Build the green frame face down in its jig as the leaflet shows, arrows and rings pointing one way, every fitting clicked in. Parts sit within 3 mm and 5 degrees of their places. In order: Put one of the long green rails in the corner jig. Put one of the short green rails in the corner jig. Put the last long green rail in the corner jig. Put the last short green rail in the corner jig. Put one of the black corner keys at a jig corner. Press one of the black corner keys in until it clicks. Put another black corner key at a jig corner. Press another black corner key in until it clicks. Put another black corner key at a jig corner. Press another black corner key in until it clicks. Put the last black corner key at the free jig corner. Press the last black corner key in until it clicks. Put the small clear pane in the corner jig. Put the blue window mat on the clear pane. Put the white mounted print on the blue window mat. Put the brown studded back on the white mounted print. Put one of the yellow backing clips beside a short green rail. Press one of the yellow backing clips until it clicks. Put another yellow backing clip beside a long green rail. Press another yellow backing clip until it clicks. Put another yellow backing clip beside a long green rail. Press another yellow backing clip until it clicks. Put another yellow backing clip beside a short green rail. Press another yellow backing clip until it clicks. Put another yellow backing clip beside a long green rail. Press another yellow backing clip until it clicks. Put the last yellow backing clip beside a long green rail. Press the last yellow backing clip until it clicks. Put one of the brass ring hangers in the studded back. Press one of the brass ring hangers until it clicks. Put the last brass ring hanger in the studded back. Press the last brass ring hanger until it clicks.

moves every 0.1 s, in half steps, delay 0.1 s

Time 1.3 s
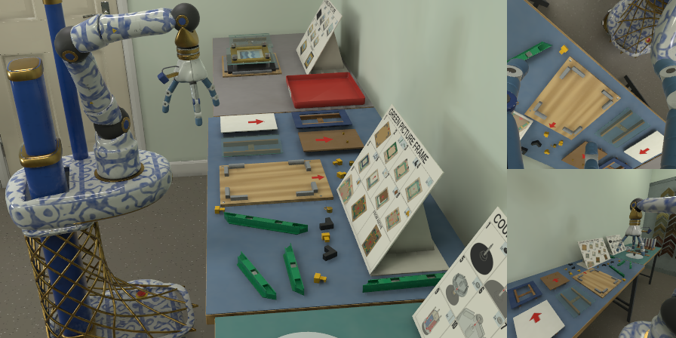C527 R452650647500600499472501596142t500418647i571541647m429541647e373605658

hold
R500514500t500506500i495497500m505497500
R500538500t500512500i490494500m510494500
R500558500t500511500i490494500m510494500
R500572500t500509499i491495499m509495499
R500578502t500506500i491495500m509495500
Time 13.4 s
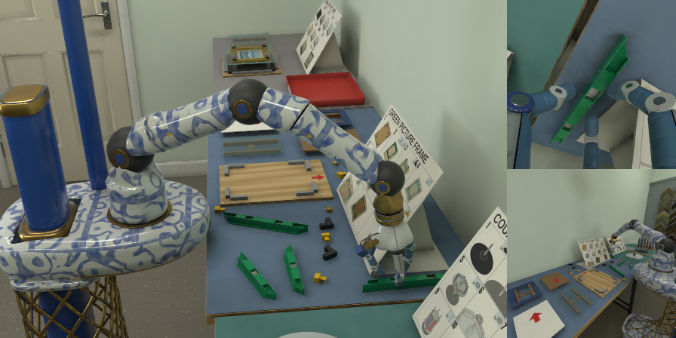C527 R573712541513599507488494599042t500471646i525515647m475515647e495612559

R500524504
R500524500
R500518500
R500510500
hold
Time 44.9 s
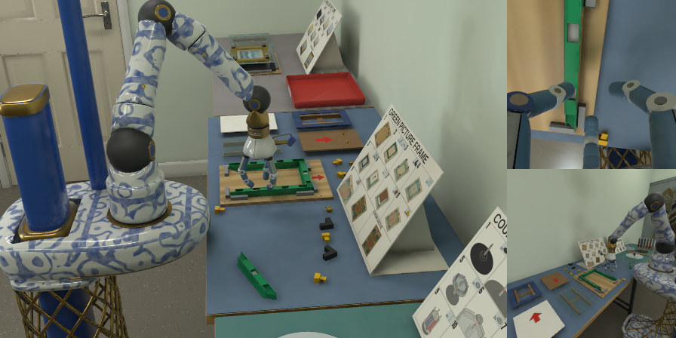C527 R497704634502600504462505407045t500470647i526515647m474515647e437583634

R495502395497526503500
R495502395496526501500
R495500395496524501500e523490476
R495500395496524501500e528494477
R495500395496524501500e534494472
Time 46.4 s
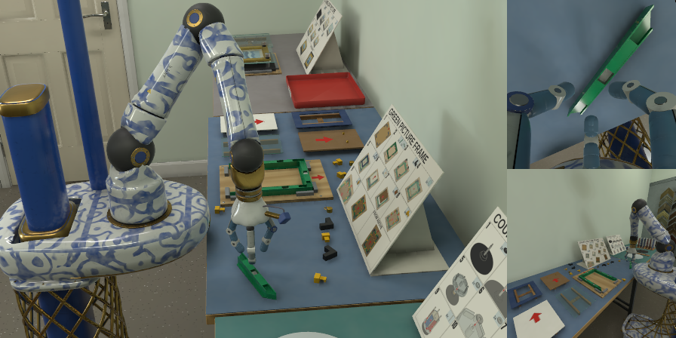C527 R492707553500600501413500451045t500470647i526515647m474515647e471583603

R499530479498510501500
R499518492
hold
hold
hold
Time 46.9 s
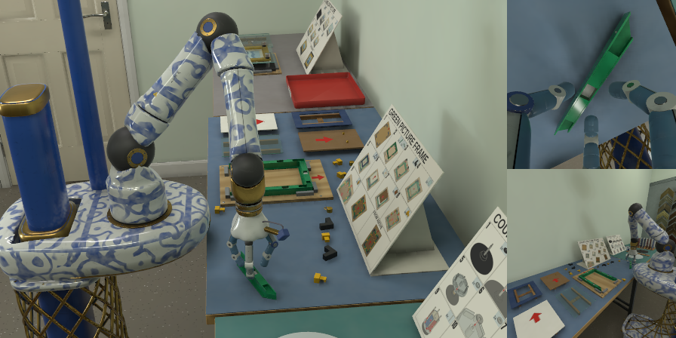C527 R492711550499600500411499455045t500470647i526515647m474515647e476586601

R501512497t500501500i499499500m501500500
R501526497499500498500
R501528497e521518492
R499522498
hold
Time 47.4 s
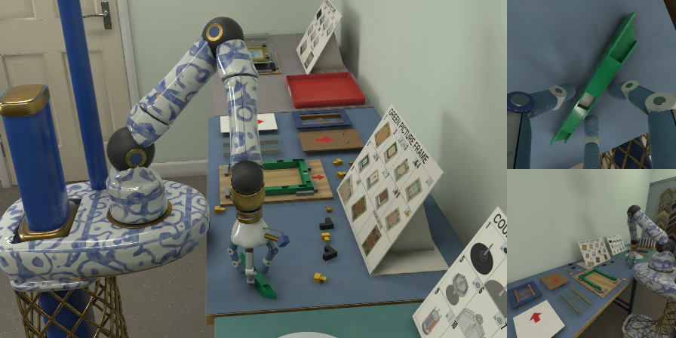C527 R492716550500600500411500455043t500471647i526514647m475515647e479589600

R500502500
R500500500
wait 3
Rt500506500i494497500m505497500
Rt500511500i490494500m510494500
Rt500503499i496498499m503498499
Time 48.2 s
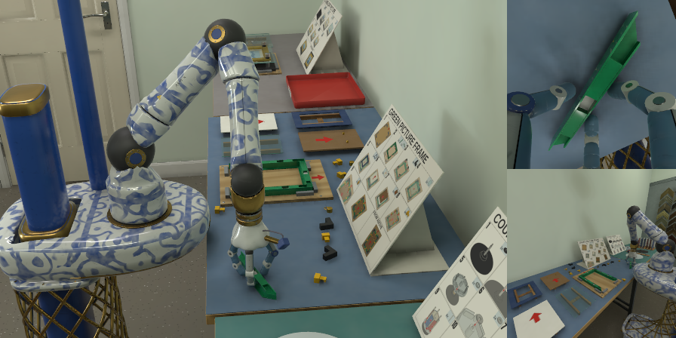C527 R492717550500600500411500455041t500472647i525514647m475514647e480590599

Rt500511495i485492493m514492493
Rt500520490i475486484m524486485
Rt500526486i470482478m530482479
R500486500i478484483m522484484
R499466503t500525486i483485486m517485486
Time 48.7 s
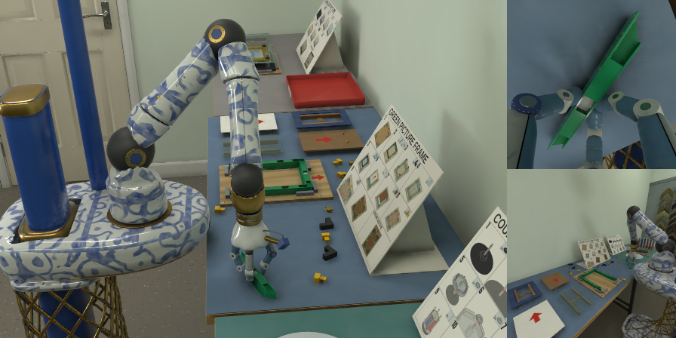C527 R492717550500600500411500455011t500480645i505509641m494508641e480589599

R499452515500490500500t500525487
R500446534500470500500
R501454553501456502500t500524487
R500470568501450502500i483484485
R500486575500450500500
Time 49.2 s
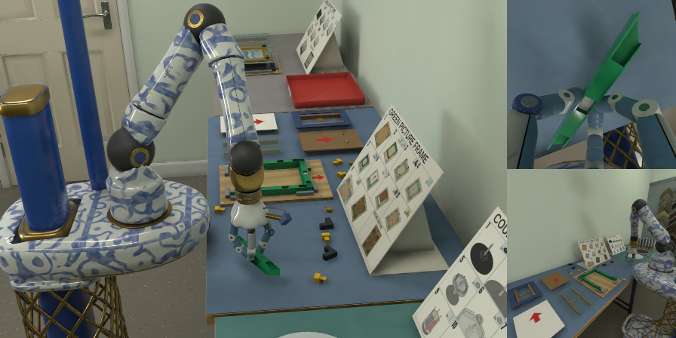C527 R492706557500600500421500439011t500481645i505509641m494509641e467581605

R499494577500450500500
R497498578501450502500
R498498580501450502500
R497500578502450499500
R497500578502450499500e468492516
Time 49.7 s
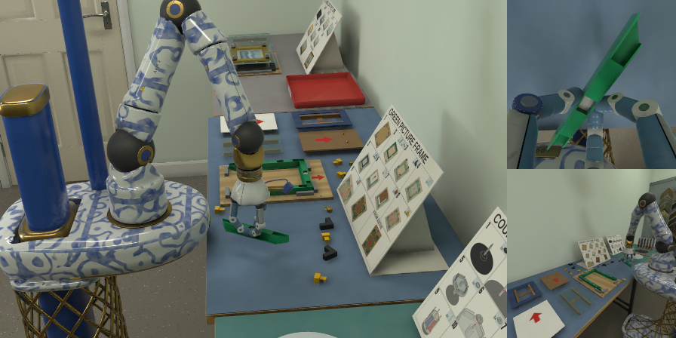C527 R492704580500600499463499407011t500481645i505509641m494509641e452575611

R495500577500452500500
R493498577500452500500
R493498577503450501500
R493498577503450501500
R490500576502450499500
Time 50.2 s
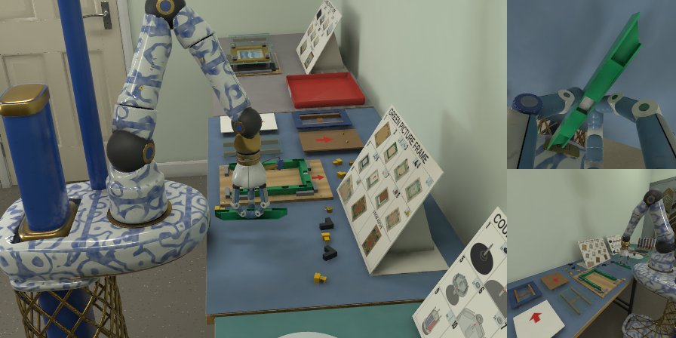C527 R490704599500600499504499400011t500481645i505509641m494509641e445574615

R488498577502452499500
R486498576502452499500
R486498576500450500500
R484498577500450500500
R483500575503452501500
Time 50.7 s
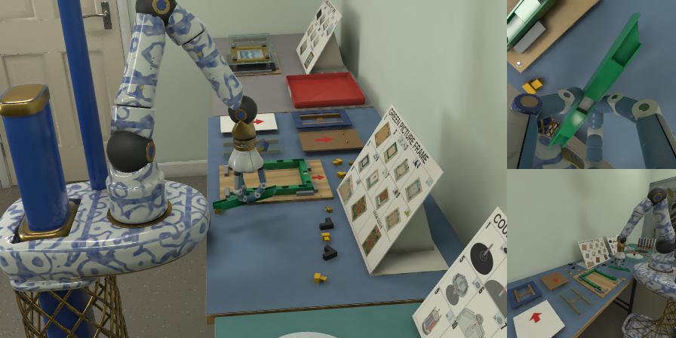C527 R487704620500600499549499413011t500481645i505509641m494509641e439574618

R483500575503452501500
R481498575502450499500
R481498573500450500500e482508522
R479498574500452500500
R479498574502452499500
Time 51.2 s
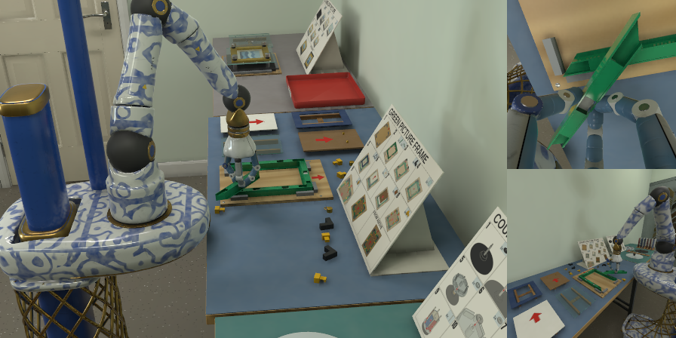C527 R482704641500600499583499445011t500481645i505509641m494509641e435576623

R479498574503450501500
R478498572501450502500
R478500572500452500500
R479508563502456499500
R485518546502464499500
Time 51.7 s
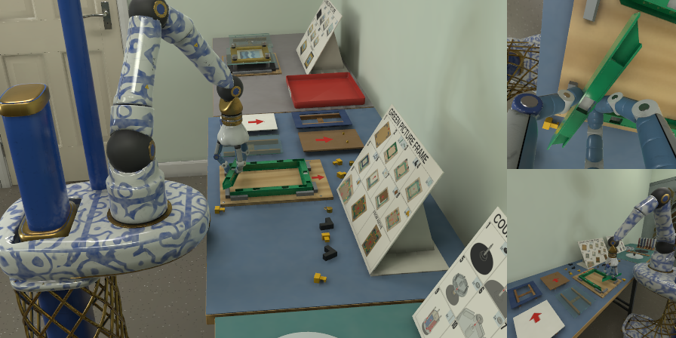C527 R476704661500600499599500488011t500481645i505509641m494509641e432579629

R493520526502476499500
R497510510
R499500503501498502500
R500498500
hold
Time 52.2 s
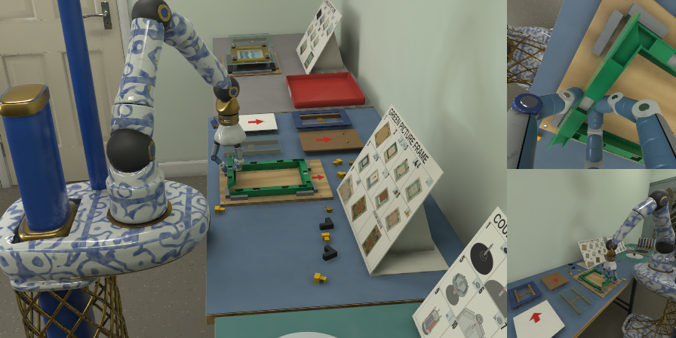C527 R474707668500600499600500508011t500481645i505509641m494509641e433582633

R500502500501498502500
R500506500500496506500
R503512501498496507500
R502514499
R502514499
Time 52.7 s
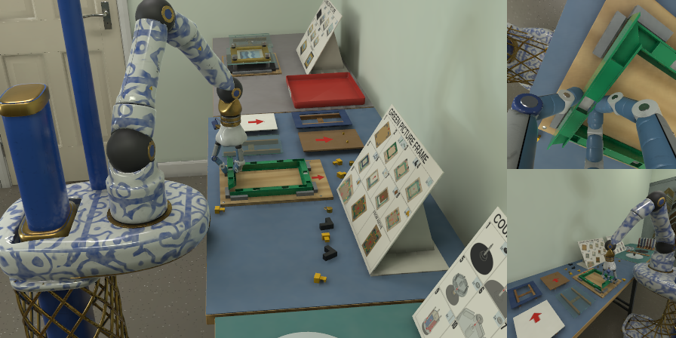C527 R474709669496600499599504510011t500481645i505509641m494509641e436584634

R502514499
R503514501
R503514501
R502514499
R502512499
